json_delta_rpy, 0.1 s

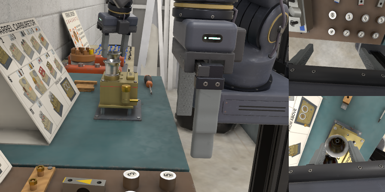R 394 -55 958, 12 -21 -97, -87 -50 0, 51. L 260 587 988, 0 0 -100, 0 -100 0, 110. Base. Camera 331 936 1128, -4 -95 -30, -100 3 5

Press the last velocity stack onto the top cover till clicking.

{"right": {"position": {"x": -0.1, "y": 0.2, "z": -1.8}, "grip": 0.37}}
